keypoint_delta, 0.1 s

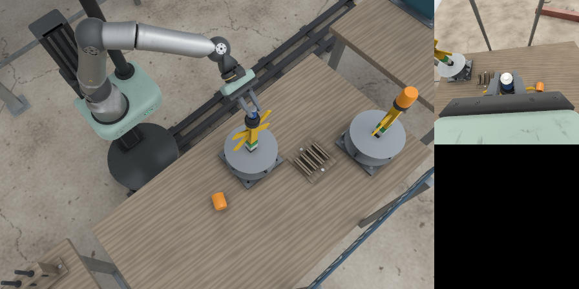R 49 1035 556, 47 63 -62, -79 -1 -61, 25. Base. Camera 2178, -6 92 39, 100 7 0

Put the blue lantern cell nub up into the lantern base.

R500505500481500485519500515
